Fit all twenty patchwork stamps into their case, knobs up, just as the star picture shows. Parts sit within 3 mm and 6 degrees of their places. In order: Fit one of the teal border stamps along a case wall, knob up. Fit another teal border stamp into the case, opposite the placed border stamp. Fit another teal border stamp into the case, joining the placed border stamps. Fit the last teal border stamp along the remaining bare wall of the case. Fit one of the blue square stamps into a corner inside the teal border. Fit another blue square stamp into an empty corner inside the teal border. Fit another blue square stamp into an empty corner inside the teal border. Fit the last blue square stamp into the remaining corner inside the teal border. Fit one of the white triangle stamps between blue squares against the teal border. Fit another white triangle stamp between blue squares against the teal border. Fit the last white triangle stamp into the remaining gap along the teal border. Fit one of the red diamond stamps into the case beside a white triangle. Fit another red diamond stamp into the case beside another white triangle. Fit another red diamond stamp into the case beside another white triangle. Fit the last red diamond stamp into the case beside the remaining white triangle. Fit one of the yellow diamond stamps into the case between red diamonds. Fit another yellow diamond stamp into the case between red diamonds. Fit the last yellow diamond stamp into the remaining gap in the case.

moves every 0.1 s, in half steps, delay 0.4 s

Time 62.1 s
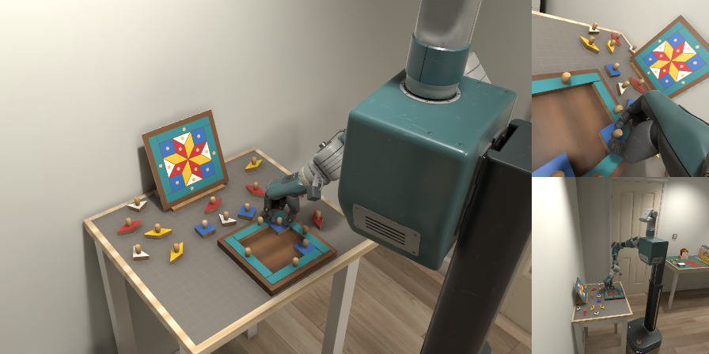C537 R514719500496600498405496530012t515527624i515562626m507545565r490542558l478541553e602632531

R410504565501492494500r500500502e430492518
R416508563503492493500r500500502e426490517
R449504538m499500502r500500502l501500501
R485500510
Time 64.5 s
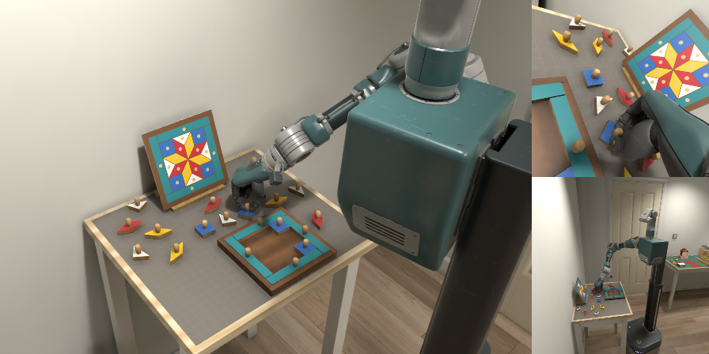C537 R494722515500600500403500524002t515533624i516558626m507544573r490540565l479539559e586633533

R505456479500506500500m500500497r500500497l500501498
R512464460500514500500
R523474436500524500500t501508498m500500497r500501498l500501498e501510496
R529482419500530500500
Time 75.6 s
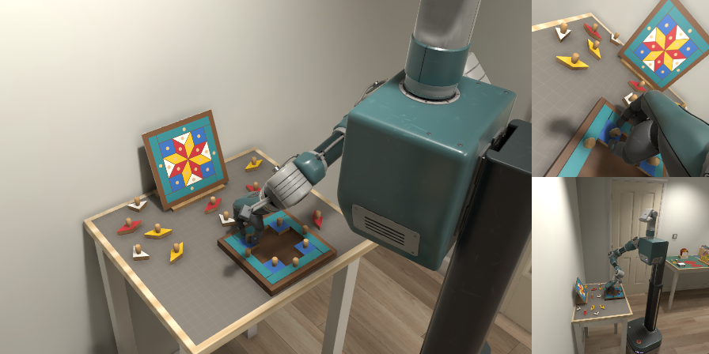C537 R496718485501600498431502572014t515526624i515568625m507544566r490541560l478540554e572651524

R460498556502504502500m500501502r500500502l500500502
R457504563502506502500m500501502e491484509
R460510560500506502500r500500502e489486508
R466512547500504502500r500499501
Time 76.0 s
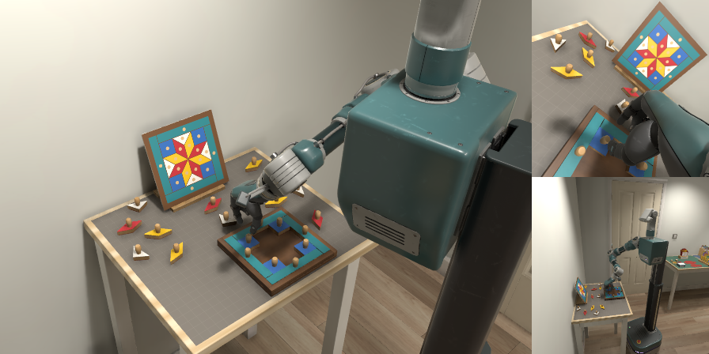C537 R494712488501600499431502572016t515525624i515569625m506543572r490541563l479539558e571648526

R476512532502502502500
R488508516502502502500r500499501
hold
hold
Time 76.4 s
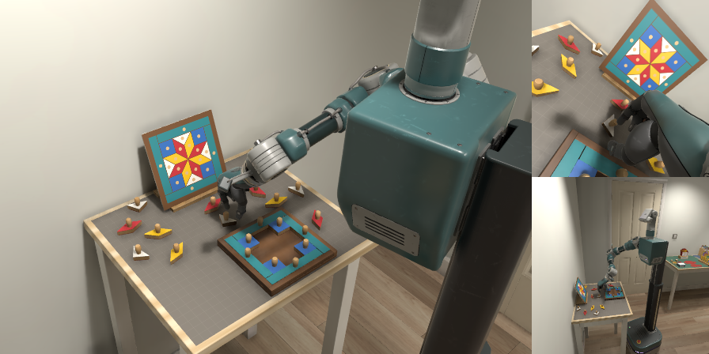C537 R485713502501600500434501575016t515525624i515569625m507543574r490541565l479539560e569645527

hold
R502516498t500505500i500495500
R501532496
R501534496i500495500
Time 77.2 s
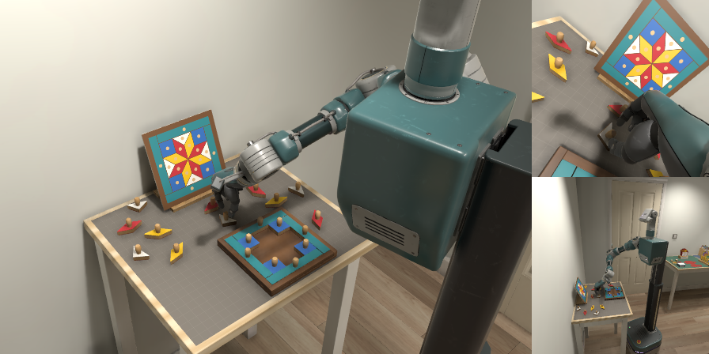C537 R482719506500600500435500576010t515529624i515565625m507543574r491540566l479539560e568647526

Rt500502500i500498500
R500498498t500503499i500495498m500500499r500500499l500500499
R500494498t500507498i501492497m500500497r500500497l501500497
R500482498
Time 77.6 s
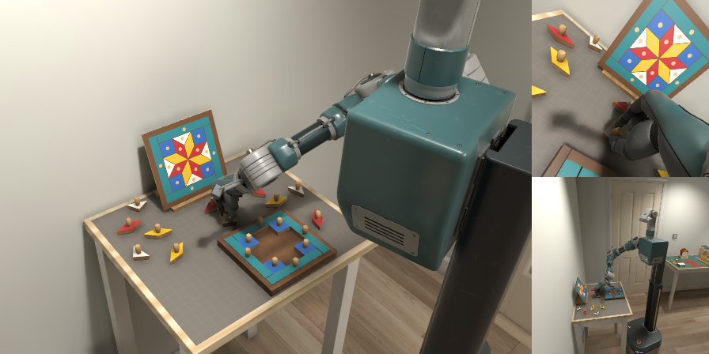C537 R482722506500600500435500576004t515532624i515560626m507543574r491540566l479539560e568648525

R502470498t501508498m500500497r500500497l501501497
R502460498m500500497r500500497l500500497e502478512
R503454495m500500497l500500498e502474514
R519456491500506500500m500500497r499500497l500501498
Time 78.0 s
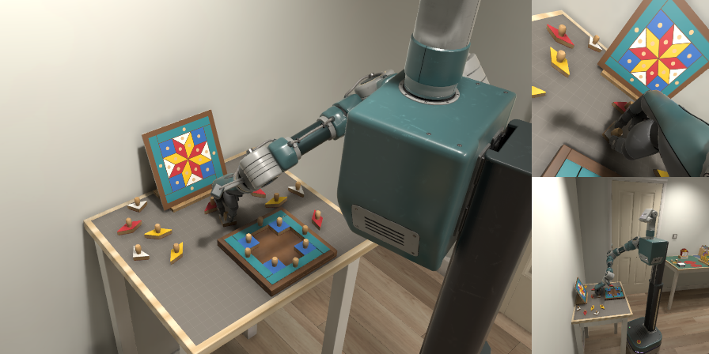C537 R482722506500600500435500576002t515533624i516558625m507544573r491540565l479539558e568648525

R540462484500512500500
R567474474500520500500m500500497r500501498l500501498
R586484467500526500500
R596492464502530500500e540508498
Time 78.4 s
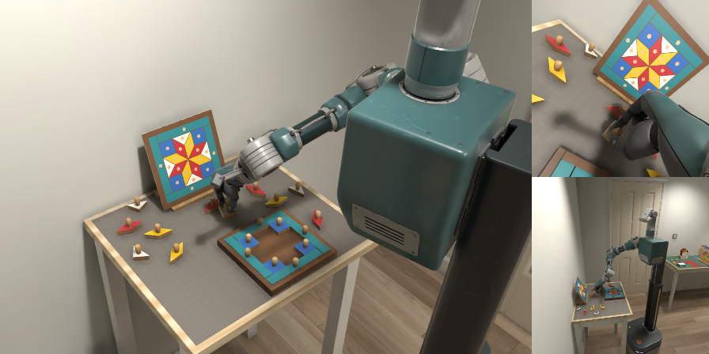C537 R482714506500600500435499576002t515533624i516558625m507544569r491540561l479539555e569644528

R596498464502530498500m500501499r499501499l500501499
R596502464500530498500
R594506466500528498500
R575510471502522498500
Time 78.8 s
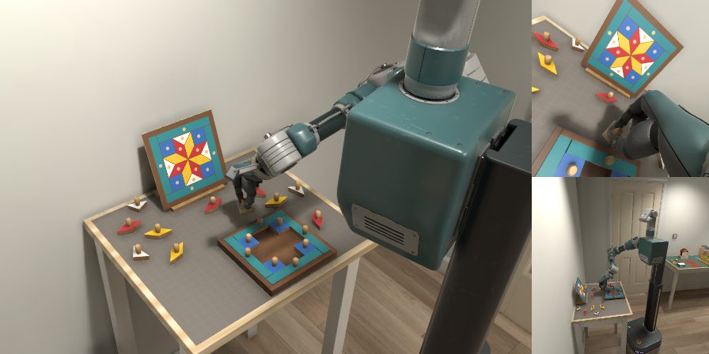C537 R495708502499600500446499584002t515533624i516558625m507544566r490540559l479540553e576644528

R551514478502516498500e519510493
R527510488500510500500
R509504495
hold
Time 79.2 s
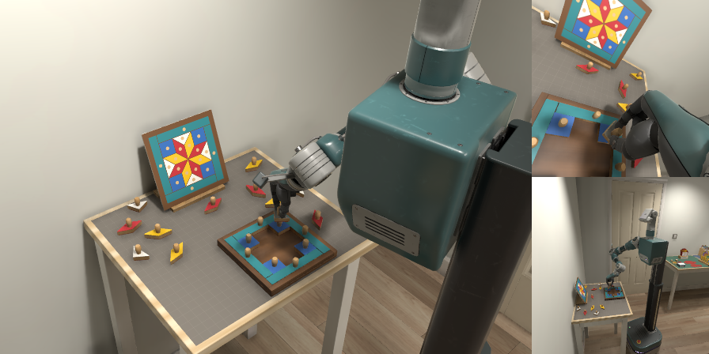C537 R514708496500600500464499593003t515533624i516558625m507545565r490541558l478541552e585648527

hold
R500512498498504498500
R498526500496508499500
R498530500496506501500
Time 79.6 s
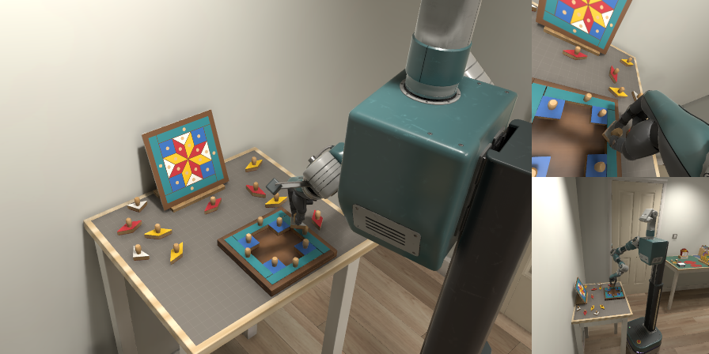C537 R523710493500600501474499596003t515534624i516558625m507545565r490541558l478541552e588649525

R500528498
R501524496t502508497r500501499
R501520496
R502516500
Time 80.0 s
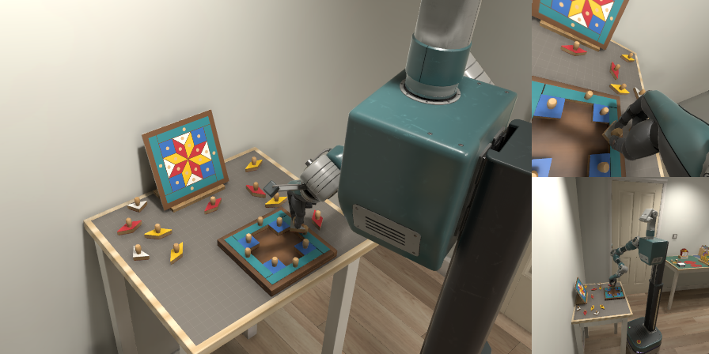C537 R523714493501600499477501597003t515534624i516558625m507545565r490541558l478541552e587650525

R502514500
R502508500
hold
hold
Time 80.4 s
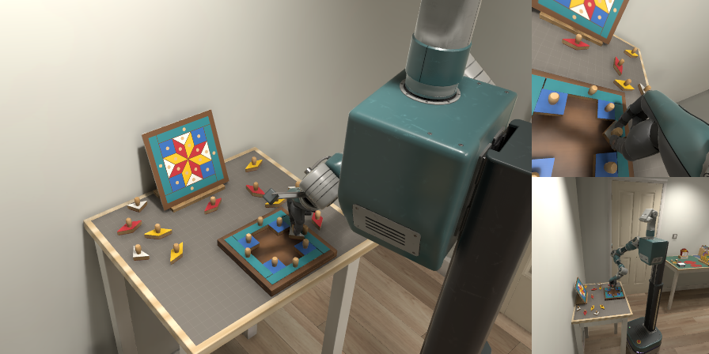C537 R523718493500600498477502597002t515534624i516558625m507545565r490542557l478541552e588652523

R501500496506494501500
R501500496512490500500
R501502496
hold
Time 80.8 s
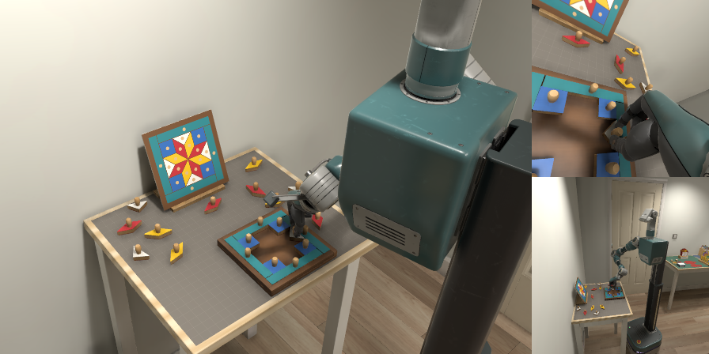C537 R524720493500600498477502597003t516534624i516558625m507545565r490542557l478541552e588652523

hold
R500502498t501506499i501495499
Rt500502500i500498500
Rt500499500i500501500
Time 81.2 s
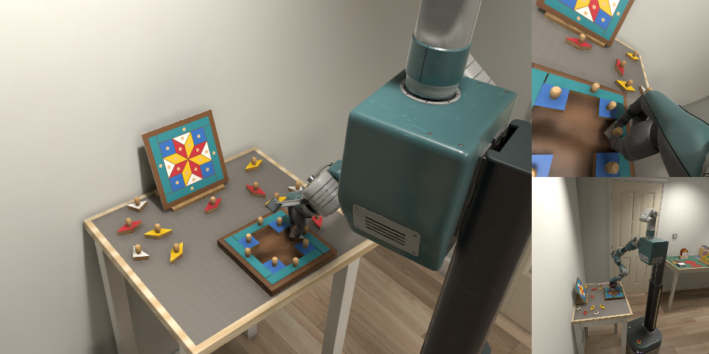C537 R524720493500600504473497596002t516534624i516558625m507545565r490542557l478541552e588653523

R500502498500498500500
Rt500498500i500502500
R501500496t500498500i499503500
R501490496t500494500i499508500m500500501r500500501l500499501e497492505
R499480496t500494500i499511500m500498504r500500502l501498503
R500468498t500496500i500507500m500499503r500498506l501497503
R500462502i500502500r500499505l500499505
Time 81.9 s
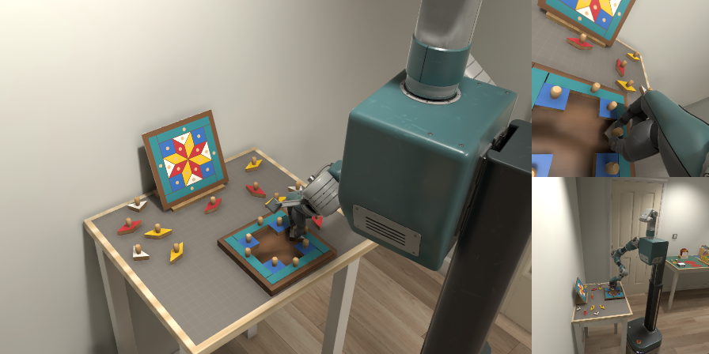C537 R524721493500600503472497596005t516531624i516559625m507545565r490542557l478541552e588653523

R503468520500498500500m500500502l500500504
R504478542500494500500r500500502
R506488570500490500500m499500502r500500502l501500502
R507496592498486500500m499500502r500500502e560424526
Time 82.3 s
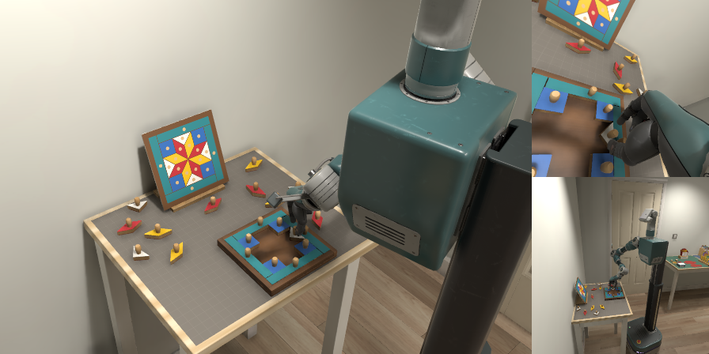C537 R524716493500600503472497596015t515526624i515569625m507544568r490541561l479539555e588652524

R509498602498486500500m500500502
R511498604498486500500m500500502
R509502604498486500500m500500502r500499501
R508508600498486500500m500500502
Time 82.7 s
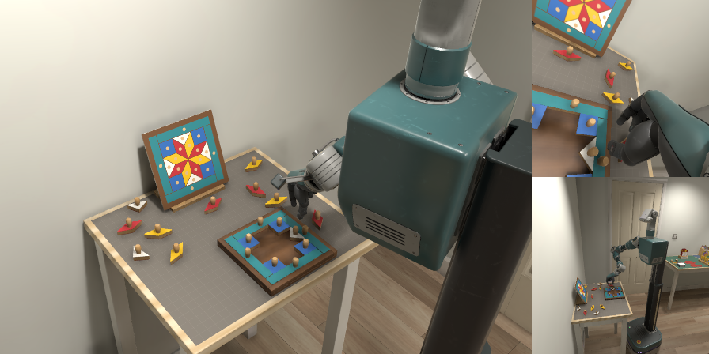C537 R524712505500600503467497594015t515525624i515569625m506543570r490541565l479539559e594643527

R507512580500488500500m500500502
R506512554500492500500
R502508526500496500500
hold
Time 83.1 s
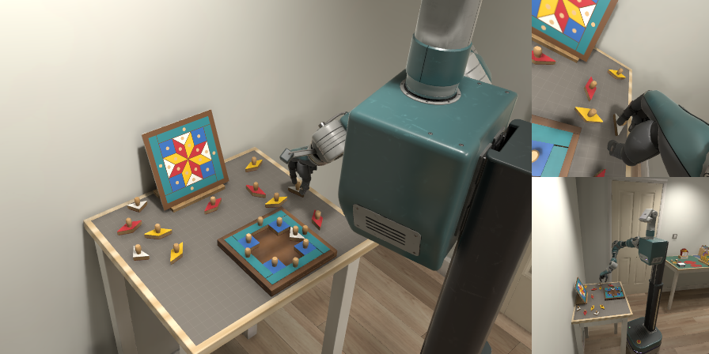C537 R526713528500600501457499590015t515525624i515569625m506543572r490540566l479539559e606629530

hold
hold
hold
R501518496t500504500i500495500
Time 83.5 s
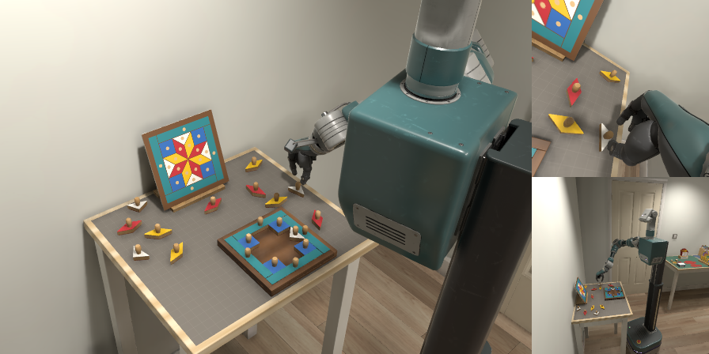C537 R527715538500600500452500588015t515525624i515569625m506543574r490540566l479539559e610625530

R501534496
R501534496t499504500i500495500
R499526496t499504500i500495500
R502514498i501495500
Rt500504500i500494500
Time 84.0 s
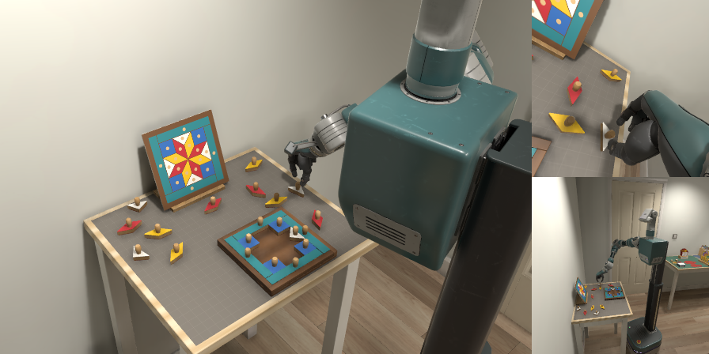C537 R527716538500600501452500588014t515526624i515567625m506543574r490540566l479539559e609626530

Rt500504500i500494500
R499498496t500502500
R499496496t501503499i501495498r500500499
R500492498t501507498i501493497m500500497r500500497l500500498
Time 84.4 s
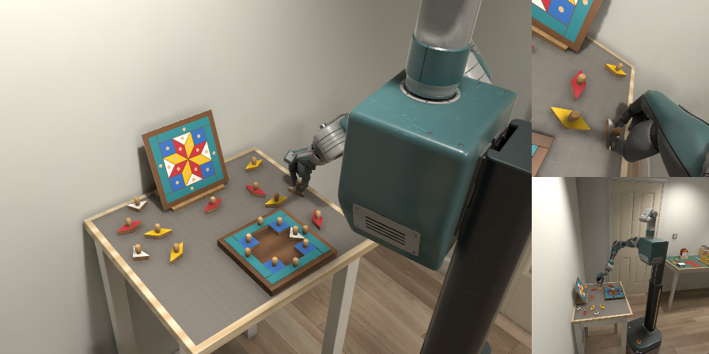C537 R527723538500600500452500588005t515532624i516560626m506543574r490540566l479539559e608629530

R500482498l501500497e503484504
R500472498t500509498i501492498m500500497r500500497
R500460498m500500497r500500497l501501497
R501454496500498500500t501508498m500500497r500500497
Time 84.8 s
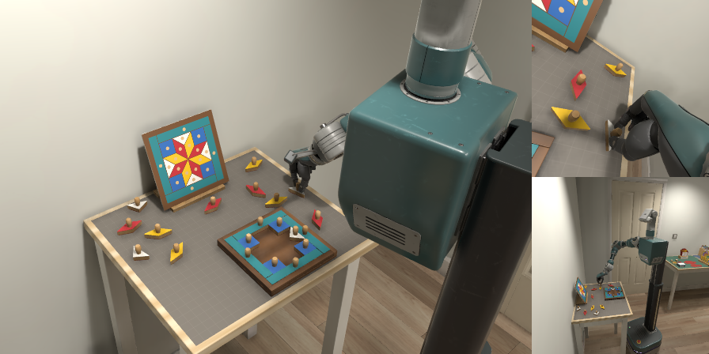C537 R527722538500600500452500588003t515532625i516557626m506543574r490540566l479539559e608629530

R500454484500492500500
R498460470500484500500m500500497r500501497l500501498
R495472452500474500500
R495484438500468500500
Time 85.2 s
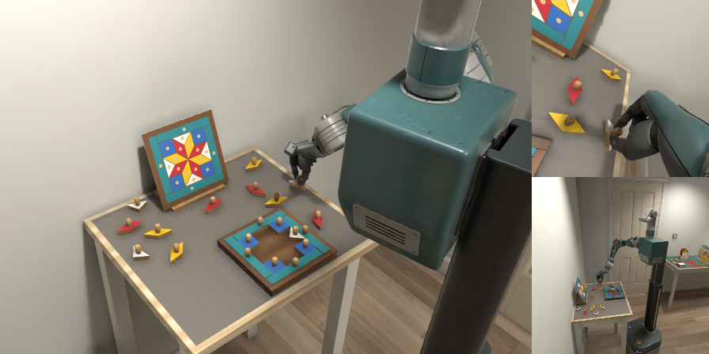C537 R527715538500600501452500588002t514533624i516557626m506543570r490540562l479539555e609626530

R494494430500464500500m500501498r500501499l500501499
R494498430500462500500
R494500430500462500500
R494500430500462500500
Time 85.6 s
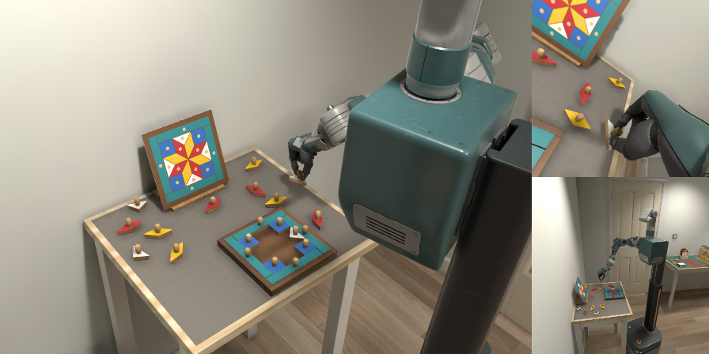C537 R527708531500600501440500580002t515533624i516557626m507544567r490541559l479541553e613622530

R494500430500462500500
R494498430500462502500
R494500432498464500500
R494500430498464500500
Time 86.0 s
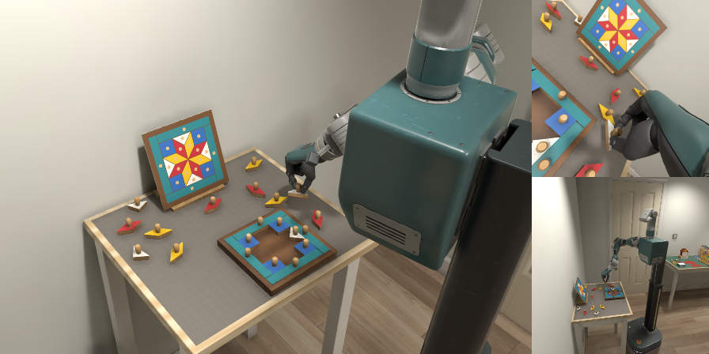C537 R526708518500600501422500563003t515533624i516557626m507545565r490541558l479541552e614622529

R492500430500462500500e485504506
R494500430500462500500
R494498432500464500500
R494498430500464500500
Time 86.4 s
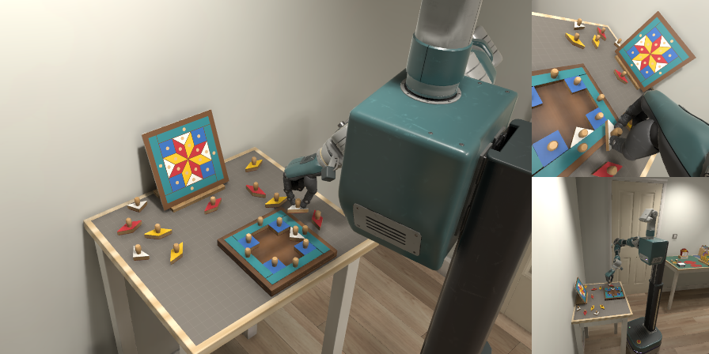C537 R524708501500600500407500536003t515533624i516557626m507545565r490541558l479542552e613623529

R494502432500462500500
R495504434498464500500
R494508446498472500500
R497512462500480500500
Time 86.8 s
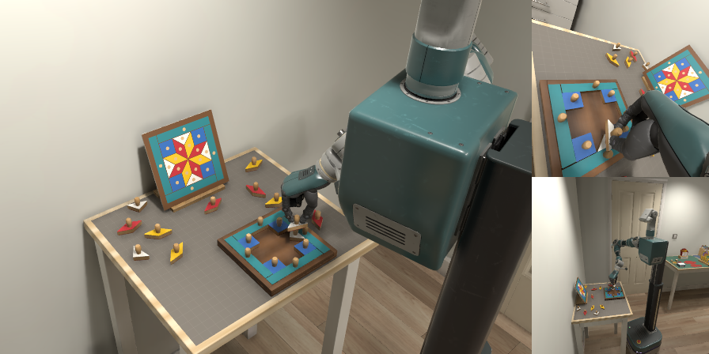C537 R523708487499600500400499508003t515533624i516557626m507545565r490541558l479542552e609626530

R499510478500490500500
R501504490500496500500
hold
hold
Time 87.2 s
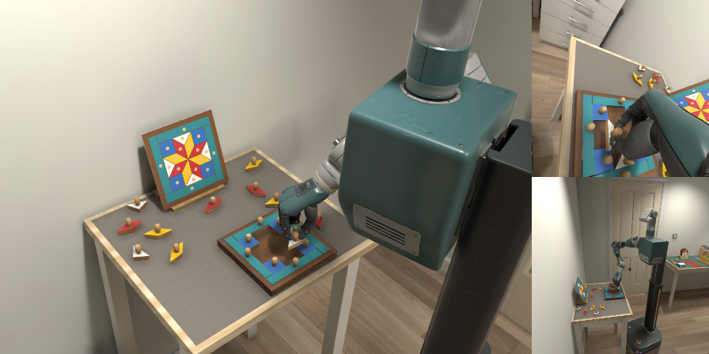C537 R522709475499600500401499486003t515533624i516557626m507545565r490541558l479542552e603630531

R498512500502498500500
R496524501504498501500
R498528498502498502500
R500526498
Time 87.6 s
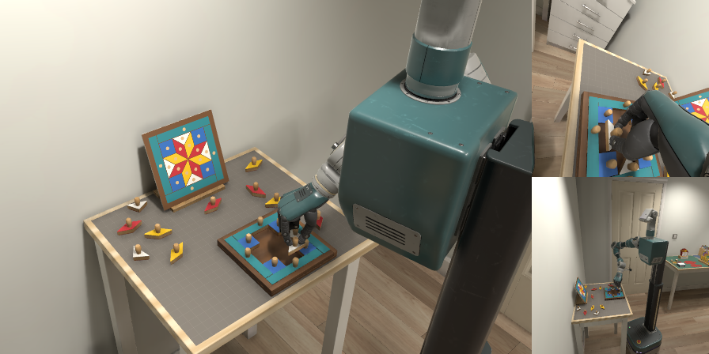C537 R522710473499600500402499481003t515533624i516557626m507545565r490541558l479542552e602631531

R501524496
R502522498
R501518496
R501514496
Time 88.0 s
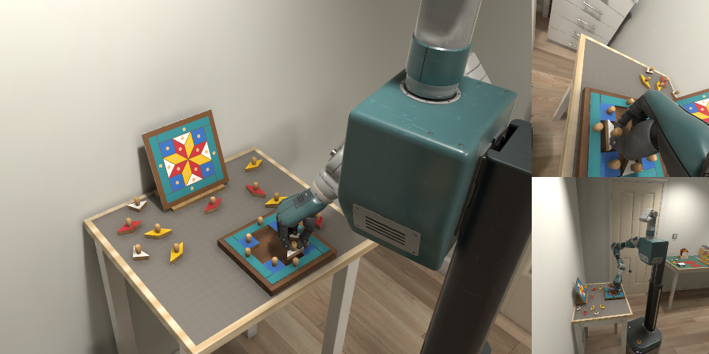C537 R521715473499600501402499480003t515533624i516557626m507545565r490541558l479542552e601634530

hold
R499502496
hold
hold
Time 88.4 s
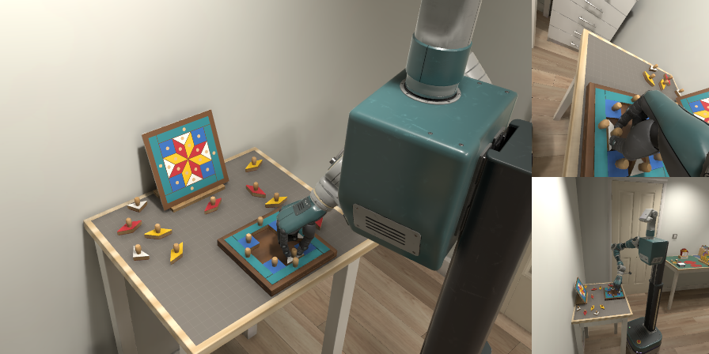C537 R522720473499600501402499480003t515533624i516557626m507545565r490541558l479542552e600636529

hold
Rt501504499i501496499
R502502498t500499500i500499500
Ri500501500
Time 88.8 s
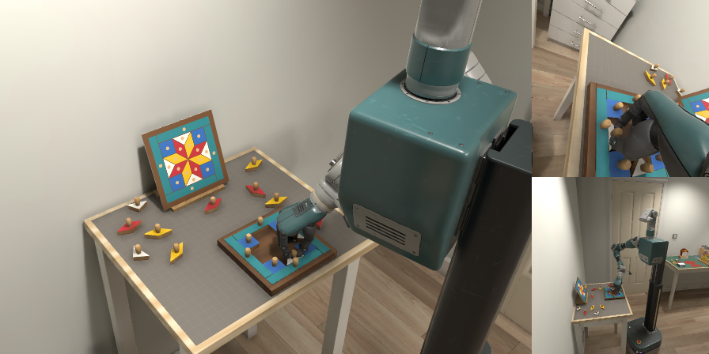C537 R521720473498600501402499480003t515533625i516557626m507545565r490541558l479542552e600637529

Rt500499500i500502500
R500500498t500498500i500502500
R500498498t500497500i499503500
R500490498t500491500i499509499m500499503r500500502l500499502e497490505
R499478496m500499505r500498503
R499468496t501497500m500500504r500499506l501498503
R497464496m500501504l501498503
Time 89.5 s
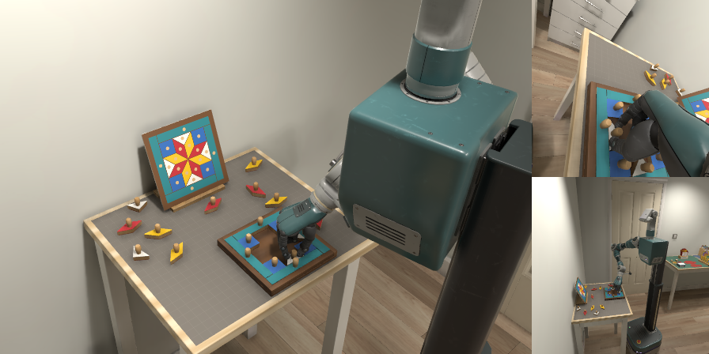C537 R522720473499600501402499480006t515531625i516560626m507545565r490541558l479542552e600637529

R482470499502506500500m500500502l500499503
R458480500500512500500t500501500m500500502r500500502
R429490500500520500500m500500502l500500502
R407496501500526498500
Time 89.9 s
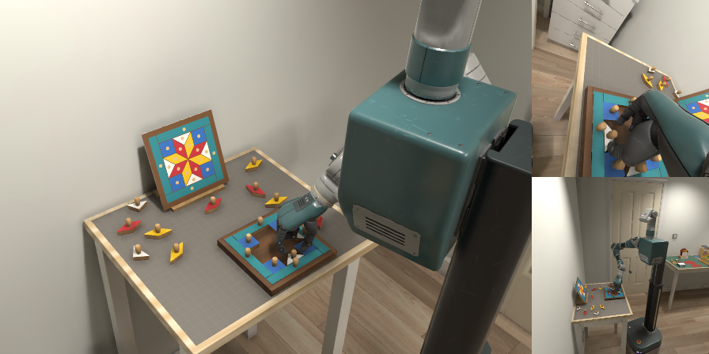C537 R521715473498600501402499480017t515524625i515568625m507544570r490540563l479540555e600635530

R399500500500528498500m499500502r500500501l500500502e410538493
R399500502500530500500e411532489
R401498502500530502500m500500501e415532482
R401498502500530502500e416530476
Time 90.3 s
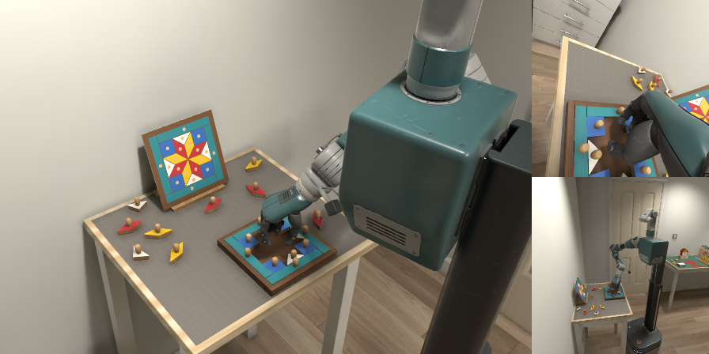C537 R510712473499600501400499491016t515525625i515569625m507544572r490540565l479539558e593637531

R401498500500530500500
R399498500500528500500
R399498502500528500500
R401498502500530502500
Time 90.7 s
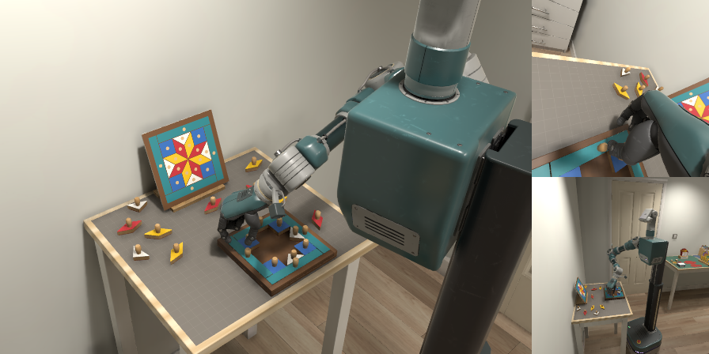C537 R488712474500600501401500513016t515525625i515569625m506544574r490540566l478539560e574645528

R401498502502530502500e417510455
R401500502502528500500e414504450
R399504502500528500500e417504443
R405512500500528502500e422504436
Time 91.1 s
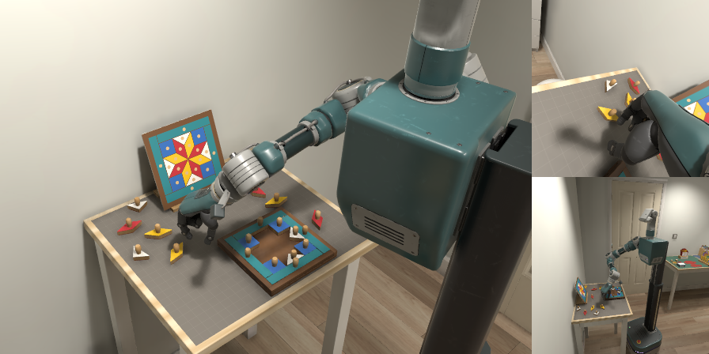C537 R466712475500600500406500534016t515525625i515569625m506544574r490540566l478539560e555650520

R423512501500522502500
R447512500500516502500
R474508500
hold
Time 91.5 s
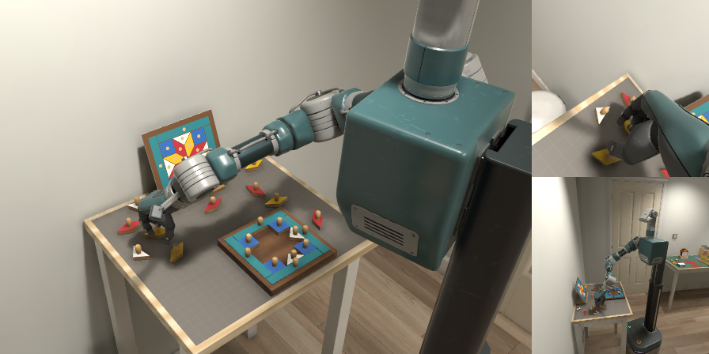C537 R444713476501600500416501554016t515525625i515569625m506544574r490540566l478539560e537652509

R500500500
hold
hold
hold
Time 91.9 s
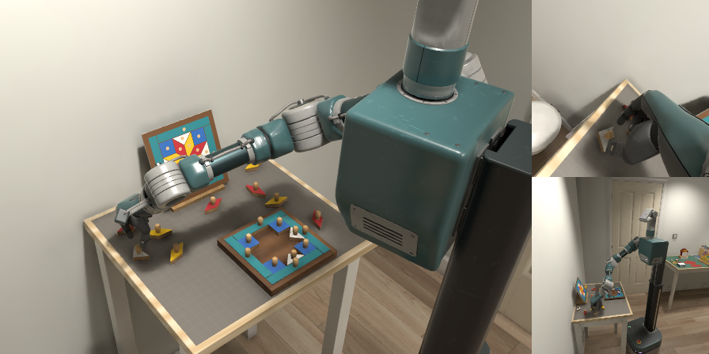C537 R434715476500600500421500562016t515525625i515569625m506544574r490540566l478539560e527653500

R501516496t500506500i500495500
R503532495
R503534495t500505500i500495500
R502526498t500505500i501495500
R500514498t500505500i501495500
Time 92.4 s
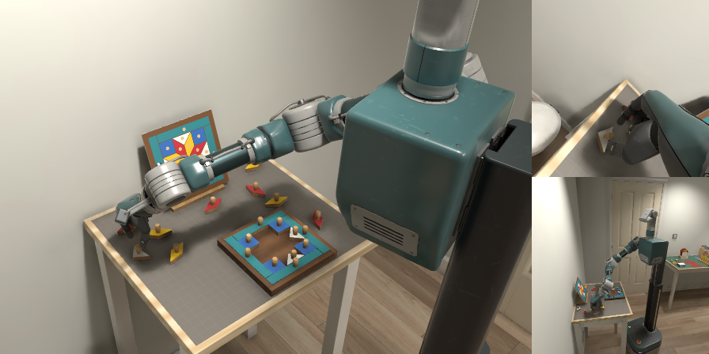C537 R434715476500600500421500562016t515525625i515569625m506544574r490540566l478539560e527653500

R500504498t500505500i501495500
Ri500495500
Rt500504499i500496499r500500499
R502498498t501507497i501493497m500500497r500500497l501500497
